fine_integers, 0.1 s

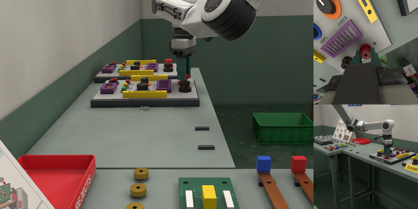R 611 -285 58, 0 0 -100, -49 -87 0, 29. Base. Camera 734 823 310, -3 -95 -30, -100 3 -3
61134,-28506,5773,-30373,8014,-11,2905,0,0,0

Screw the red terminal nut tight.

61050,-28510,5848,-27465,15253,-6,2519,5,3,1
